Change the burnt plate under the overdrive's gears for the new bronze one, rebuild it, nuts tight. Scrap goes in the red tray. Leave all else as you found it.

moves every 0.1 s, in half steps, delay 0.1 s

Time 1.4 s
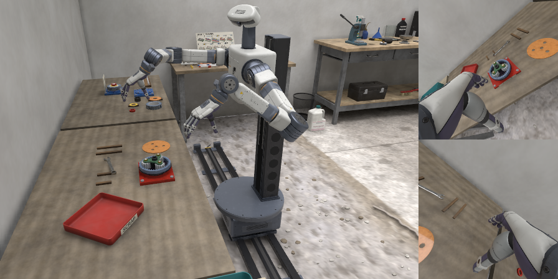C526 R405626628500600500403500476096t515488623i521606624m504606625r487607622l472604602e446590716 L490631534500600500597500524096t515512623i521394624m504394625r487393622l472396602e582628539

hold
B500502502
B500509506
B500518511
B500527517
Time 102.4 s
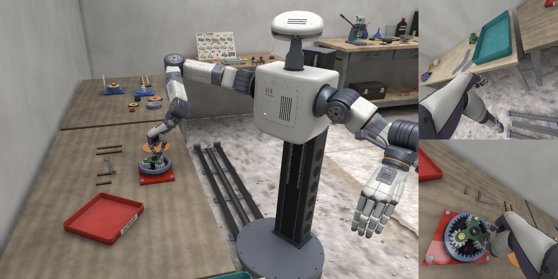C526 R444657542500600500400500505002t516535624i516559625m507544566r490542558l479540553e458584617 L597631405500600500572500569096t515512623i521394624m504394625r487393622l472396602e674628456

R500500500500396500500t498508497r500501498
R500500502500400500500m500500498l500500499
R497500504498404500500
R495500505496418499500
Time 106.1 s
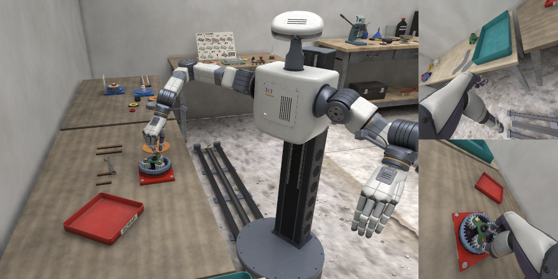C526 R443655542500600500451500413007t515531625i516563625m506544574r490540566l478539559e472594643 L597631405500600500572500569096t515512623i521394624m504394625r487393622l472396602e674628455

R500494500500576500500
R500496500500592500500e465492455
R500496498500606500500
R500500498500618500500
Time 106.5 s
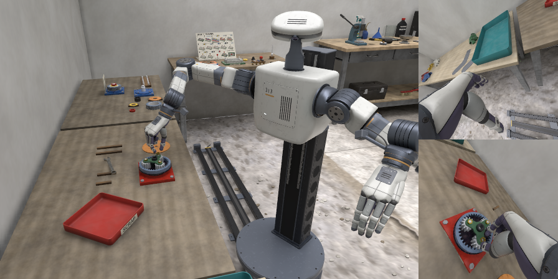C526 R443653542500600500418500443007t515531625i516563625m506544574r490540566l478539559e468593639 L597631405500600500572500569096t515512623i521394624m504394625r487393622l472396602e674628455

R500500498502624500500
R500504500502630500500e446476367
R500504500502630500500
R502504498502628500500e472470380
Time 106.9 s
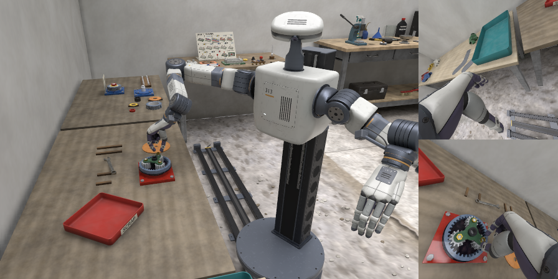C526 R444654542501600499402501522007t515531625i516563625m506544574r490540566l478539559e457589618 L597631405500600500572500569096t515512623i521394624m504394625r487393622l472396602e674628455

R502504498502628498500e484454392
R500500500502628498500e494448406
R500500500502628498500
R500502500502630498500e497500457
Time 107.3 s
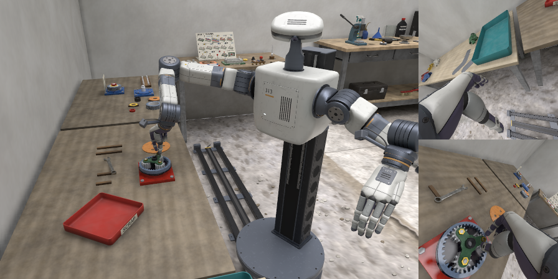C526 R444655542500600499453501588007t515531625i516563625m506544574r490540566l478539559e454582597 L597631404500600500572500569096t515512623i521394624m504394625r487393622l472396602e674628455

R500506500500628498500
R498502498500626500500
R500504500500626500500
R500508502500626500500e499518530
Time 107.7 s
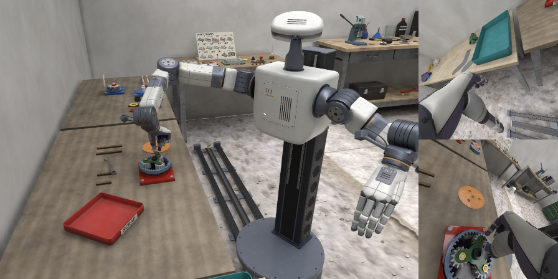C526 R444655541500600500539500592007t515531625i516563625m506544574r490540566l478539559e453584591 L597631404500600500572500569096t515512623i521394624m504394625r487393622l472396602e674628455

R500512502500614500500e501514541
R498512500500592500500e503508541
R500510500498558500500e502508533
R500504500498528500500
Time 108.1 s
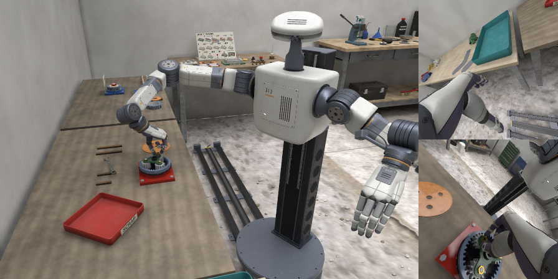C526 R444657541500600501592500539007t515531625i516563625m506544574r490540566l478539559e453587598 L597631405500600500572500569096t515512623i521394624m504394625r487393622l472396602e674628455

hold
hold
hold
Rt500506500i500496500
hold
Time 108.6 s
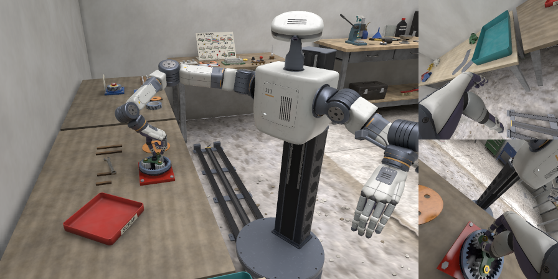C526 R444657541500600500596500527007t515531625i516563625m506544574r490540566l478539559e453588600 L597631404500600500572500569096t515512623i521394624m504394625r487393622l472396602e674628455

R500502500i500496500
Rt500504499i500498500l501500500
Rt500508497i501494498m500500498r500500499l501500499
Rt501511496i502490496m500500497r500500497l501500497
Rm500500497
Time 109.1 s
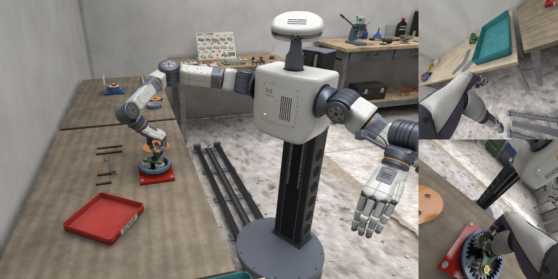C526 R444657541500600500596500527002t515535625i516560625m507544573r490540565l479539559e453588600 L597631404500600500572500569096t515512623i521394624m504394625r487393622l472396602e674628455

Ri501492497m500500497r500500497l501500497
Rt502510497i501491497m500500497r500500497l501501498
Rt502511497m500500497l501501498
R502498502500490500500m500500497r500500497l500500498
R502498502500470500500m500500497l500500498
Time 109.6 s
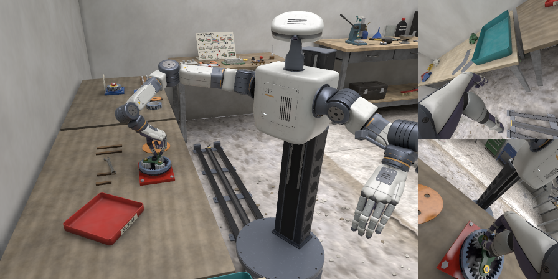C526 R444658541500600500596500527001t514535624i516559625m507544569r490540561l479540555e453588600 L597631404500600500572500569096t515512623i521394624m504394625r487393622l472396602e674628455

R502498502500444500500t503511497m500500497r500501497l500500498
R502498502502418500500t502510497i501492498m500500497l500501498
R502498502502404502500t502508498i501494499m500500497
R502498502500396500500m500501498r500501499
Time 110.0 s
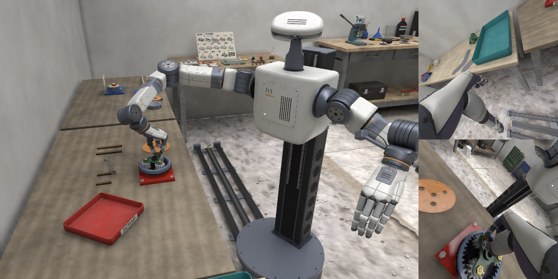C526 R444657541500600500582500558002t516535625i516559625m507544565r490541558l479540552e453587595 L597631404500600500572500569096t515512623i521394624m504394625r487393622l472396602e674628455

R500498502500396500500t500510497i501493498l500501500e501482480
R500500502502398500500t498511496i501492497r500501499
R500500500502396500500t496510497i501493498r499501499
R500500500500396500500t496508498i501493498
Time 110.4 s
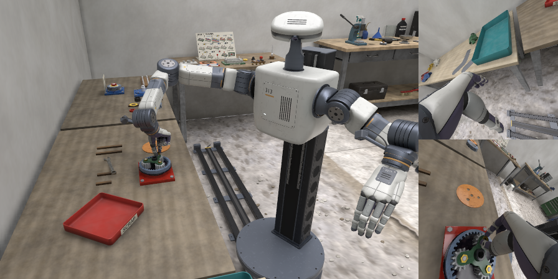C526 R444657542500600500524500597002t519535625i516559625m507545563r490542557l478542552e453584591 L597631405500600500572500569096t515512623i521394624m504394625r487393622l472396602e674628455

R502498500500396500500t495509497i501493498e504480525
R504498501500396500500t495509497i502492497
R504500501500396500500t494510497i501491497m500500499l500500499
R502500502500398500500i502490497
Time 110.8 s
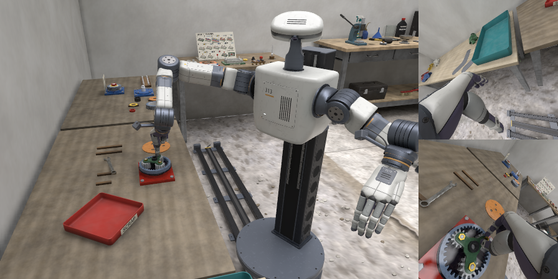C526 R443657542500600500454500589001t519536624i516559625m507545563r489542556l478542552e453581595 L597631404500600500572500569096t515512623i521394624m504394625r487393622l472396602e674628455

R500500502500398500500t495509497e513492577
R504500503500396498500e517514592
R503500505500396498500
R503500505498396498500e534550621
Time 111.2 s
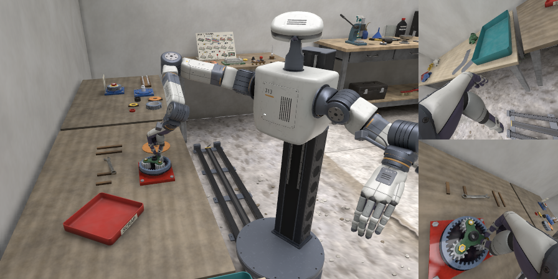C526 R443657541500600500408500538000t519538624i517557625m507545563r489542556l478542551e456581609 L597631404500600500572500569096t515512623i521394624m504394625r487393622l472396602e674628455

R503500507498396500500t497509497
R501500508498396500500
R499500508500398500500
R499500508498402500500
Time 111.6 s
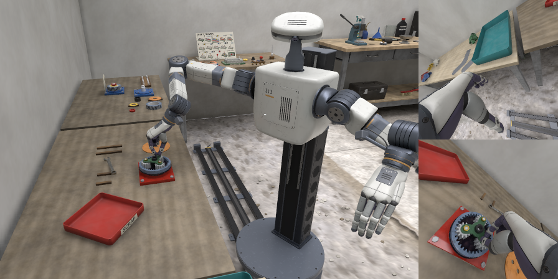C526 R444657540500600501405501468000t522542623i517556625m507545563r489542556l478542551e463589630 L597631404500600500572500569096t515512623i521394624m504394625r487393622l472396602e674628455

R497500506498410500500
R497500508496428499500
R495502507498450500500
R495502507498474500500t493501500
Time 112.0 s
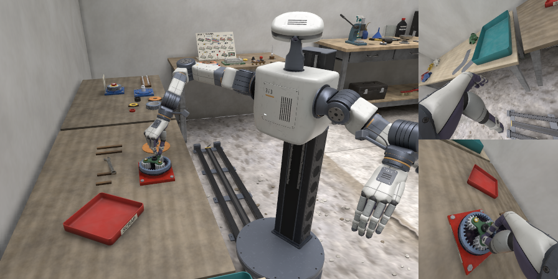C526 R444657541499600501441500419000t523546621i517556625m507545563r489542556l478542551e470594642 L597631404500600500572500569096t515512623i521394624m504394625r487393622l472396602e674628455

hold
R495500505
R495498505
R495496505500502498500
